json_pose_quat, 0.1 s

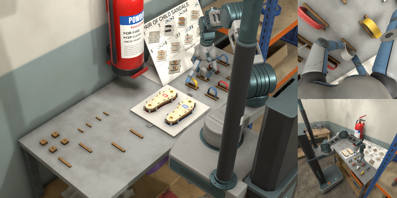R 434 -413 41, 0 0 -100, 100 0 0, 40, tips 0 -29 158, 124 0 139, 0 30 157, -124 0 138. Base. Camera -504 1022 1263, 52 -58 -63, -74 -67 0
{"arm": {"position": [0.434, -0.413, 0.041], "rotation": [0.000, 0.708, 0.706, 0.000], "gripper": 0.040, "thumb": [0.000, -0.029, 0.158], "index": [0.124, 0.000, 0.139], "middle": [0.000, 0.030, 0.157], "ring": [-0.124, 0.000, 0.138]}, "base": [0.000, 0.000, 0.000]}

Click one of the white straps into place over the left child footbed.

{"arm": {"gripper": 0.030, "thumb": [0.000, -0.023, 0.158], "index": [0.123, 0.000, 0.138], "middle": [0.000, 0.025, 0.157]}}
